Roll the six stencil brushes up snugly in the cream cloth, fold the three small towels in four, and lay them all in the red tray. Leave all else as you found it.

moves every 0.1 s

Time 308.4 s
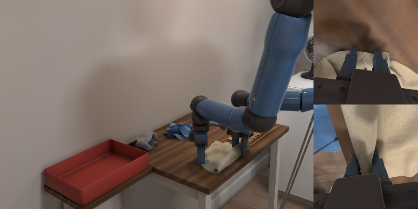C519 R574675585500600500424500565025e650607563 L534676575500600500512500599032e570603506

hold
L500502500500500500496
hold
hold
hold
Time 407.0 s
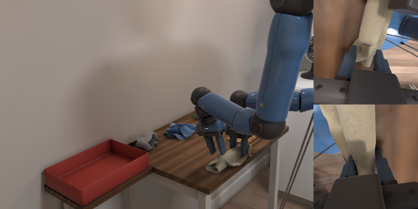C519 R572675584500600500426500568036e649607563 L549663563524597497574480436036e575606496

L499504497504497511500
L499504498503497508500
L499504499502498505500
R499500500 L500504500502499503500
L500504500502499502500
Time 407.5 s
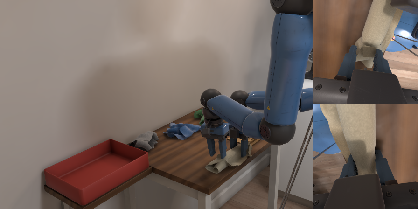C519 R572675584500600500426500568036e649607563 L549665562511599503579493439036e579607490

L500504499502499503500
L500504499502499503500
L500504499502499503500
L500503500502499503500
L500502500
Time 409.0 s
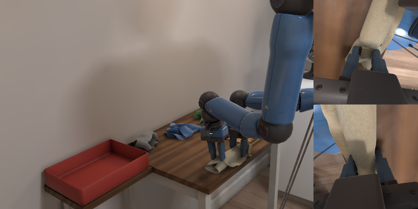C519 R572675584500600500426500568036e649607563 L549668562514599499580488441027e578606492

L502500499500500500496
L502500499
L501500499500500500497
L501500499
L502499499500500500497
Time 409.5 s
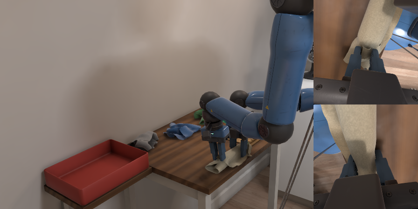C519 R572675584500600500426500568036e649606563 L550668561514599499580488441020e578607491

L502499499
L501500498500500500496
L501500499
L502499499500500500497
hold
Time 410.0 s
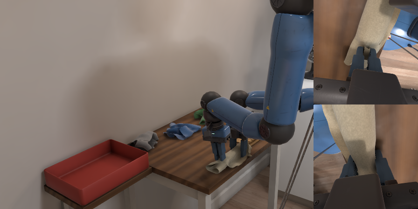C519 R572675584500600500426500568036e649606563 L551667561514599499580488441012e579607490

L502500498500500500497
hold
L502500499500500500497
L502500499500500500497
L502500498500500500497
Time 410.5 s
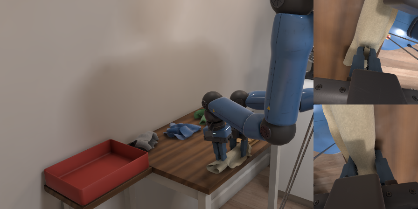C519 R572675584500600500426500568036e649607563 L551667560514599499580488441011e579607489

L501500498500500500497
L501500499500500500497
L501500500500500500497
L500500500500500500497
L500499500500500500497
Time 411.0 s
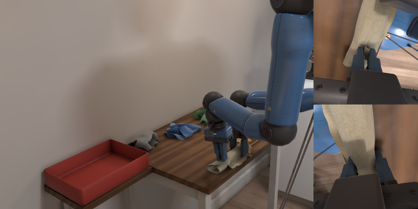C519 R572675583500600500426500568036e649607563 L552667559514599499580488441011e579607489

L500499500500500500497
L500500500500500500497
L500500500500500500497
L500500500500500500497
L500500500500500500497
L500499500500500500497
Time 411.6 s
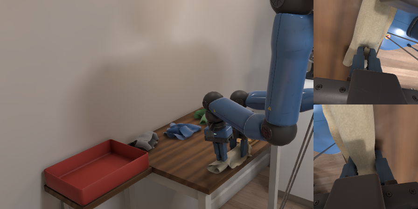C519 R572675583500600500426500568036e649607563 L552667559514599499580488441011e579607489

L500498500500500501497
L499496500501501501497
L499496499502501501497
L499496499502501502497
L498496499502502502497
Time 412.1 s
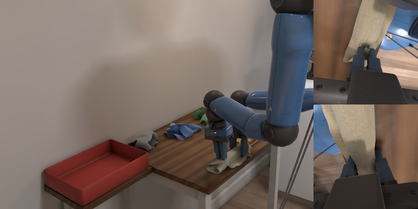C519 R572675583500600500426500568036e649607563 L551665559512599501579491440011e580607487

L498495498501502501497
L498496498501503501497
L498496498502504502497
L497496497503504503497
L497496496503504502497
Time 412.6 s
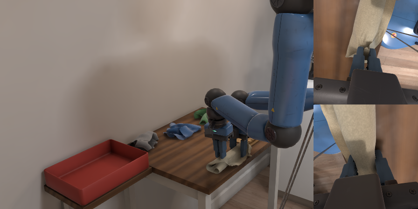C519 R572675584500600500426500568036e649607563 L550663558508600504576496435011e581607485

L497496496502505502497
L497497496502505502497
L498498498501503501497
L500499499500500500497
L500500500500500500497
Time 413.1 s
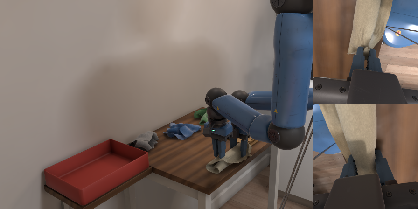C519 R572675583500600500426500568036e649607563 L549662557506600506571500430011e583607482

L500500500500500500497
L500500500500500500497
L499499498500496500497
L498498496499490501497
L497498496499486501500
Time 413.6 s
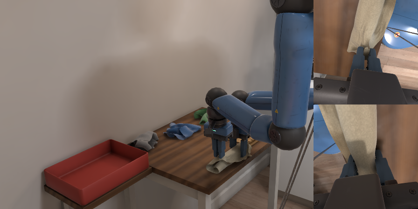C519 R572675583500600500426500568036e649607563 L548661555505600506578500438011e583607482

L497498496500486500500
L497498495500486500500
L497498495499486501497
L497498495499486501497
L498498495500486500497
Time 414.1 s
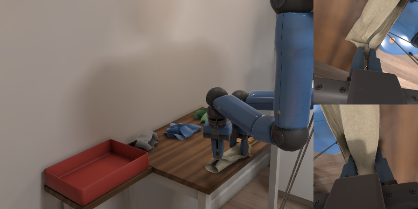C519 R572675583500600500426500568036e649607563 L547660553503600506591500458011e584607480

L498500495500486500497
L499501494499486500497
L499501494498486500497
L499502494499486501497
L500502494499486501497
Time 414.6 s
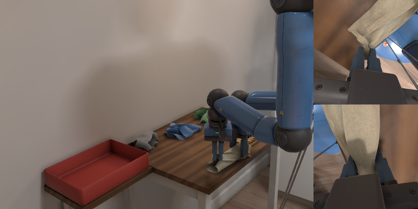C519 R572675583500600500426500568036e649607563 L546661550500600505599500487011e585607478

L500502494499486500497
L500502494499486500497
L500503494499486500497
L501504494498486500497
L503505494498486500497
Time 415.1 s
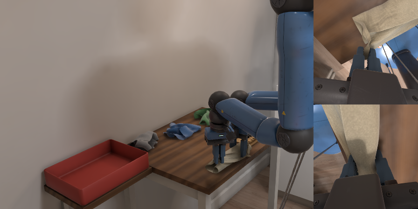C519 R572675583500600500426500568036e649607563 L546663547499600503599500511011e587606476

L504506494498486500497
L504508494499487499497
L504509494499487499497
L504508494498487500497
L503505496499491500497
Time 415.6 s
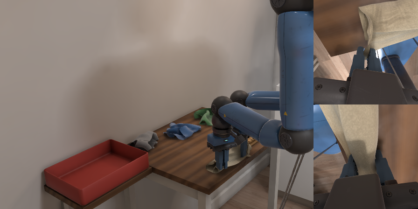C519 R572675583500600500426500568036e649607563 L549667544500600500592500538010e587606474

L501502498500496500497
L500500499500499500497
L499500500499500500497
L499500500500500500497
L500500500500500500497
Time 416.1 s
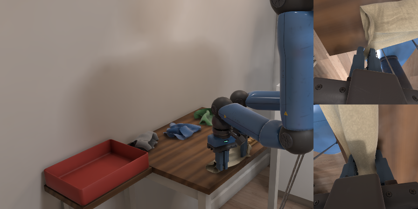C519 R572675583500600500426500568036e649607563 L549668543500600500592500540010e588606473

L500500499500500500497
L500500499500500500497
L501503499
L502506500500499500500
L503508500500498500497
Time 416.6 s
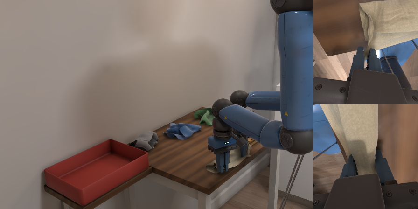C519 R572675583500600500426500568036e649607563 L550670543500600500591500541010e588606473

L503508499500498500497
L502507499500498500497
L502506499
L501503500500500500497
hold
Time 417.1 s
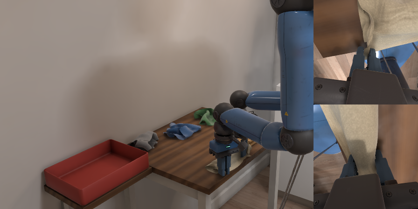C519 R572675583500600500426500568036e649607563 L550673543500600500590500543010e588606473

L500500500
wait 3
L500500500500500500503
hold
L500499500499500500509
hold
hold
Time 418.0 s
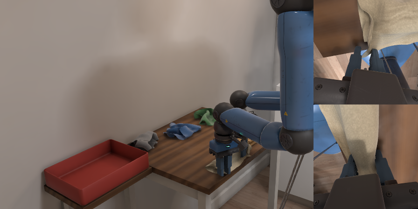C519 R572675583500600500426500568036e649607563 L550673543500600499590500543019e588606473

hold
L500500500500499500507
hold
L500498500500500500500
L500494499500502500500
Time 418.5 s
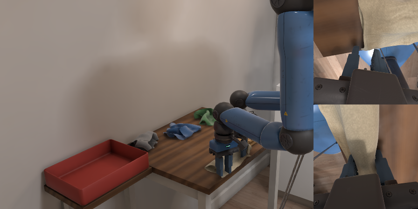C519 R572675583500600500426500568036e649607563 L550672543500600499590500543026e588606473

L499491499500503500504
L499488499500503500500
L499486499500503500500
L499486499500503500500
L500488500500504500506
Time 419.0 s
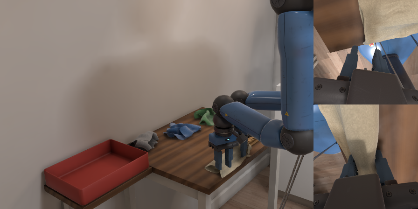C519 R572675583500600500426500568036e649607563 L550665542500600500593500538036e588606472

L501490503501509500500
L501492505503513500505
L501493507503514500500
L501492508503514501504
L502492509503514501500
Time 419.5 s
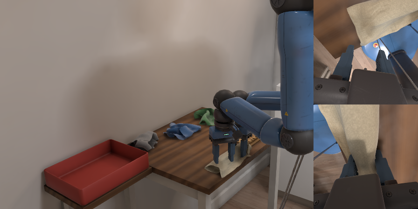C519 R572675583500600500426500568036e649607563 L551661546500600505599500514045e588606472

L502493509503514500505
L502493510503514500500
L502494511503514500505
L502494511502514500500
L502495510502512500500
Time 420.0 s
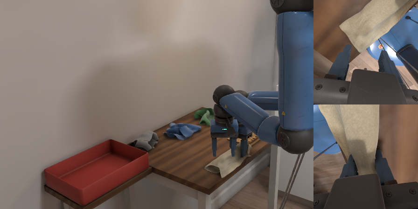C519 R572675583500600500426500568036e649607563 L552658551501600509599500490055e586606475

hold
L501499501501502500500
hold
L500500500
L500500502500502500503
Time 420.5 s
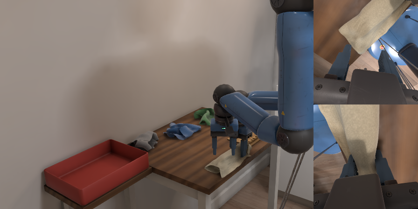C519 R572675583500600500426500568036e649607563 L552657552502599510599500483055e586606475

L501500507501507500500
L503500511502512499506
L504500512503515498500
L504500512503515498506
L503499512503515499500
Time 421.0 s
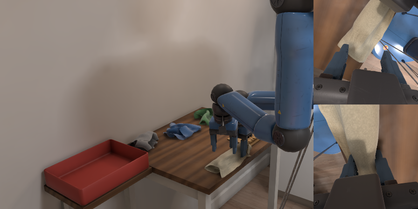C519 R572675583500600500426500568036e649607563 L554657558507599513592499460065e585607478

L503499512503515499504
L504500512503515498500
L504500512503515499503
L503499512503515499500
L503500510503513499500
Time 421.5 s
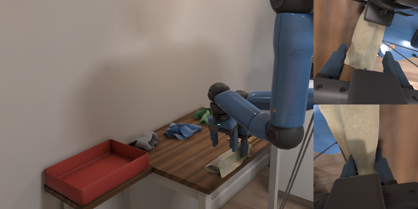C519 R572675583500600500426500568036e649607563 L556657565514598516576500436072e582607483

L502500506502507499500
hold
hold
L500507502
L499514504500500500497
